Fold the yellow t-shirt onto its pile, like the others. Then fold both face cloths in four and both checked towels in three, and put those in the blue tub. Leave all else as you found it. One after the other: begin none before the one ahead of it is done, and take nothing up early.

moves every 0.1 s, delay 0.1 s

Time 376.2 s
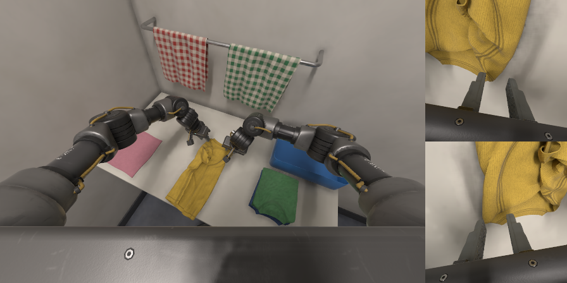C556 R525678354491594532407480532032e591601312 L492678372531594514413522545032e431592320 E500556

R501516500500500499500 L502516499501500501500
R500516499499500499500 L501516499
R499514500499500499500 L501514499501500501500
R500510500500500499500 L500510499
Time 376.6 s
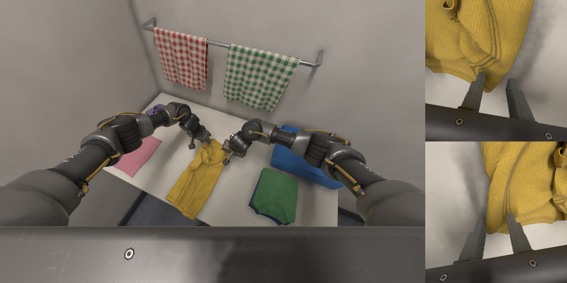C556 R525685355492595531407482532032e588604311 L493685371530594515413520545032e434595319 E500556

R500507500 L500507499
R500504499 L500504500
L500501500500500501500
R501500500 L500500500
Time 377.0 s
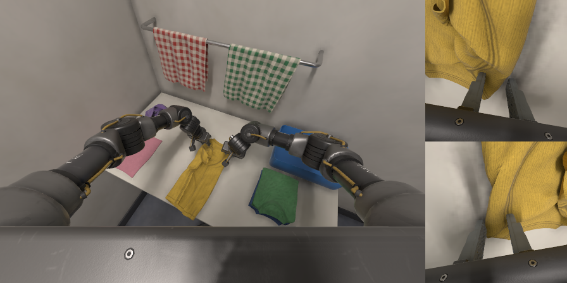C556 R525687355492595532407482531032e588605311 L493687371529594515413519545032e436596318 E500556

hold
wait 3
R500501500 L500501500
R500503500 L500502500
L500503500
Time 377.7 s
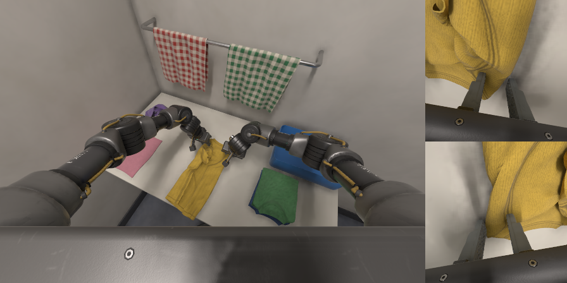C556 R526687355492595532407482531032e588605311 L493687372529594516413519545032e436596318 E500556

R500503499 L500503500
hold
hold
hold
R499504500499500500496 L501503499499500499496
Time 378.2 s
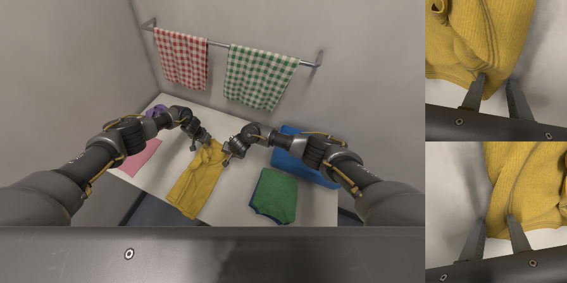C556 R526687355493594532407482531032e588605311 L493687372529595516413519545032e437596319 E500556

R498503500500500502500 L501503499499500498500
R497503501501500503490 L502503498498500497490
R495503501501500504500 L503503499498500496500
R496502502501500504494 L504503499498500496494
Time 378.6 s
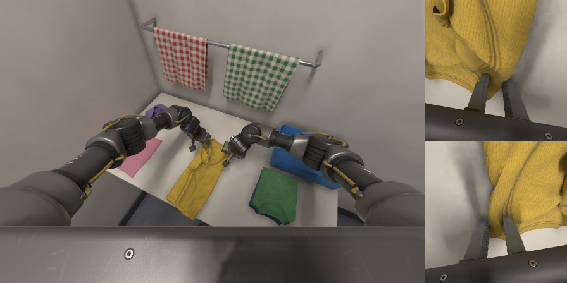C556 R525687355491594533407481531023e589605311 L493687372531594515413522545023e436596319 E500556

R495502503502500504500 L505503499498500496500
R495502503502500504494 L504502499498500496494
R497502503502500504500 L505503498498501496500
R498502503502500503496 L504502499499500497497
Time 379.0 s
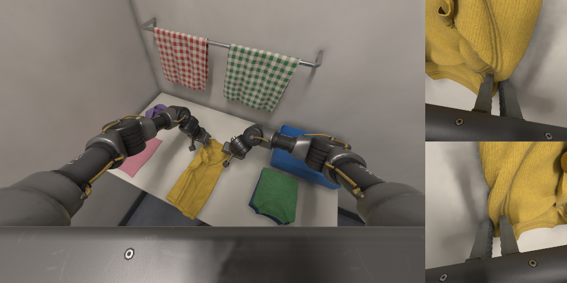C556 R524688355487593534408476531012e591606309 L494687371535593512414527544012e436597318 E500556

R498502503502500503500 L505503499499500497500
R498502502501500503495 L504503499498500497495
R498503501501500503500 L504503499498500496500
R497503502501500503500 L503502499
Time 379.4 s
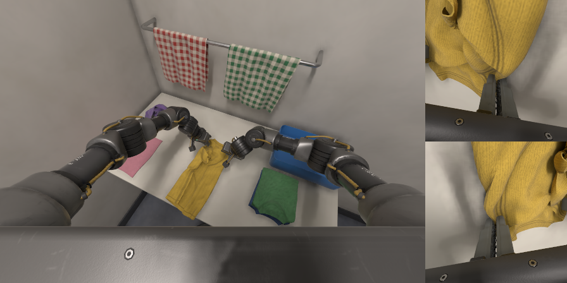C556 R523688356483592537409471530003e593607308 L496688371539591511416531544004e437597318 E500556

hold
hold
R498502501
hold
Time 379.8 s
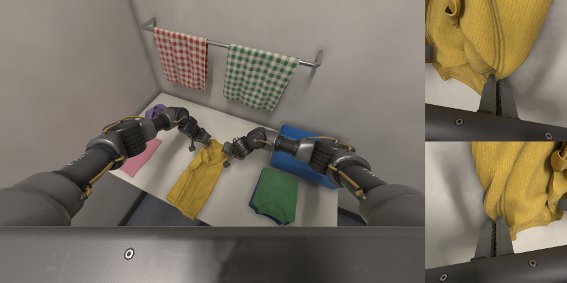C556 R523688356482591537410470530003e593607308 L496688370540591510416533543004e436597318 E500556

hold
hold
R498496500501498501500 L500496500501503499500
R498489498502495500500 L499490498501506498500
R498481496503492500500 L496481497502509498500
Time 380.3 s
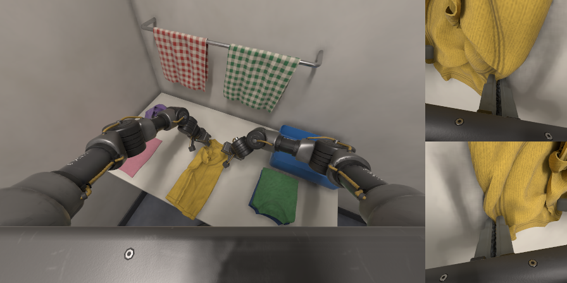C556 R522686355480591538409469528003e595606307 L496686370542590510418533546003e434597318 E500556

R496475494503490500500 L495475494504512498500
R495472492503489499500 L495471492504514498500
R495472491504487499500e510485507 L494471491504515498500
R494475491504486499500 L494474492505515498500
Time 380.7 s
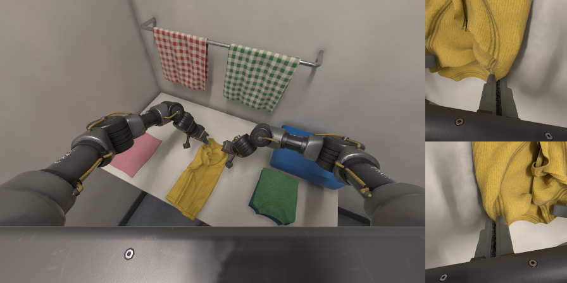C556 R521675353475589539406468512003e599601309 L494675367546589507428532562003e423592319 E500556

R494477490504486498500 L493478490505516498500
R494479489505485497500 L493479490505516498500
R494480488505485496500 L493480488506516498500
R493481487504485496500 L493481487506515499500
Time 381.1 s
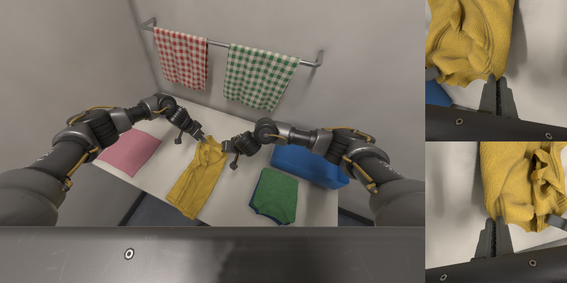C556 R518665348470587539405472489003e602596311 L491665363549587503446528579003e414587319 E500556

R493482487504485496500 L493482488506515499500
R493485487505484495500 L493484487506515499500
R493486487505484495500 L492485486506516499500e484487500
R492487486505485496500 L492487486506516499500
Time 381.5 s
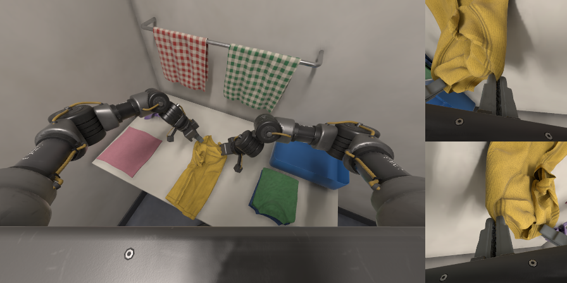C556 R515658342467586538408480465003e601592314 L488658357550586500466520592003e406583319 E500556

R492489485505485496500 L491489486506516499500
R491491485504484496500e495491507 L491491485506515499500
R491492484504484495500e493490508 L492492484505515499500
R491492484504485495500 L491493484506516500500
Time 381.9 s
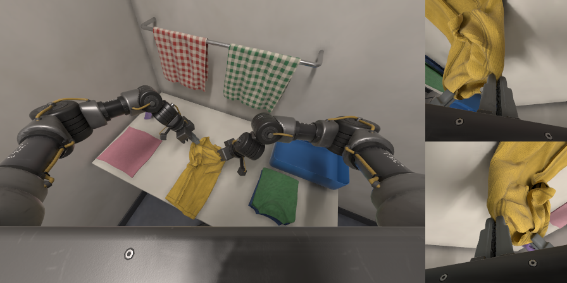C556 R511653336463586536418488444003e599588317 L484653351551586496488511599003e400579318 E500556

R491493484504485495500 L491493484506516500500
R491493483504484495500 L490493483506515500500
R490494483504485495500 L490494482506515499500
R490496483504485495500 L490495482506516499500
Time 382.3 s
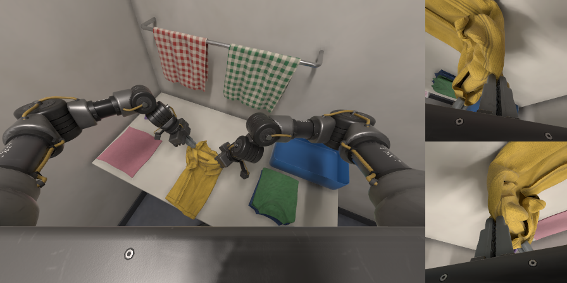C556 R508650329462586533433498426003e594586320 L480650343550586493511502599003e394577316 E500556

R490496482504484495500 L490496483506516500500
R490497483504485496500 L491497483506515500500
R490499482504485496500 L491498483506515500500
R491500482504484496500 L490500483506515499500
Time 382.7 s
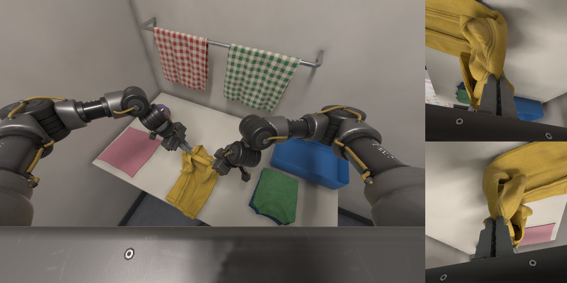C556 R503649321460587529451507413003e589585322 L476649336548587489534493594003e390575314 E500556

R490501482505484496500 L490502483505516498500
R490503482505484497500 L490503482505516498500
R490504482504485497500 L490504482506516499500
R491505482504485497500e488503501 L490505482505516499500
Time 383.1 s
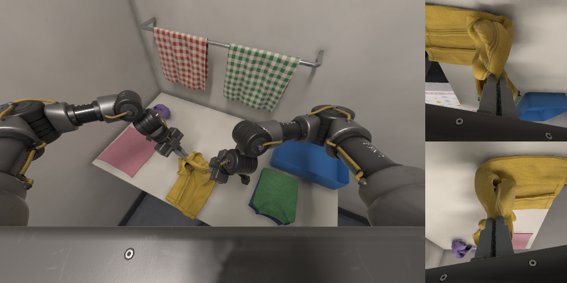C556 R499650313458587526474516405003e584587322 L472650328547587485555484582003e386574311 E500556

R491506482505484497500e488504500 L490506483505515499500
R491507483505484497500e489506499 L490507483505515498500
R491507484505485497500 L490507484505516498500
R491507485505485497500 L491507484505516499500e495498497
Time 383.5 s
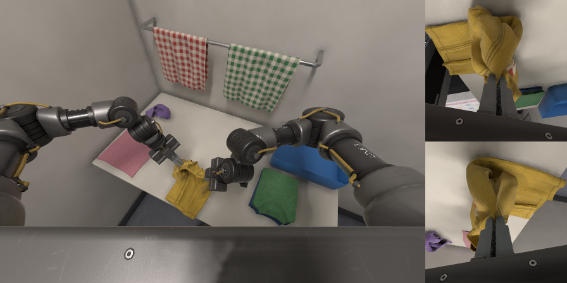C556 R495652306457587522497523403003e578589322 L467653321545587481572477566003e382575308 E500556

R492507485504484497500 L492508485505515499500e495498497
R493508486505484497500 L493508487506515498500
R494510487506485498500 L493509488506516497500
R494511487505485498500 L493510488505516497500
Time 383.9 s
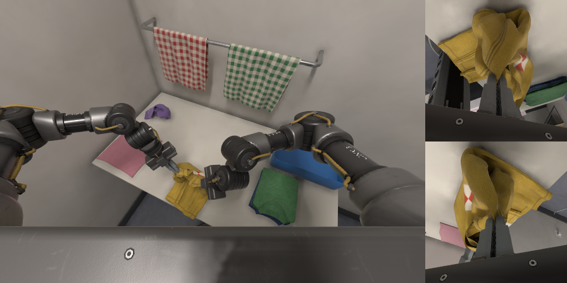C556 R492656300456588519521530407003e575593320 L464656315543588479584470545003e380575307 E500556

R493511487505485497500 L493512488505515497500
R494512489506485497500 L493512489506515498500
R494513489506484498500 L493513489506515498500
R495514489506484498500 L494514489505515497500
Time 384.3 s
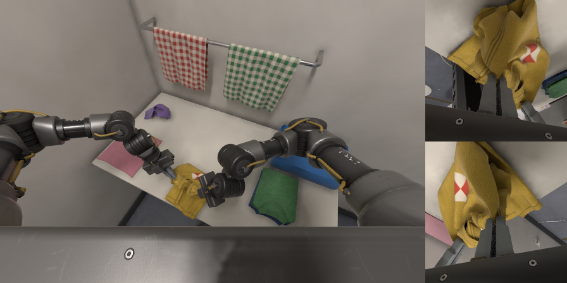C556 R489661294455588516543536417003e573598318 L461661310541588476591464521003e380577305 E500556

R495514490505485498500 L495514490505515497500
R495514490505485497500 L494514490506515498500
R495514490506484497500 L494515491507516498500
R496515491506484497500 L494515491506516497500
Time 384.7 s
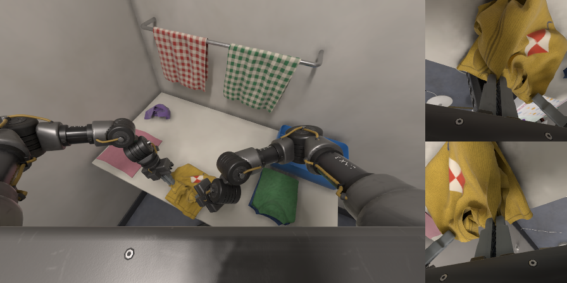C556 R487667290456589513562540433003e571602315 L458667305539589474591459497003e379580304 E500556

R496515492506485497500 L495515492506515497500
R497515492506486498500e494503497 L496515493506513498500
R497514493505488498500e495503498 L497514494505512498500
R498510496504491498500 L497511495504510498500
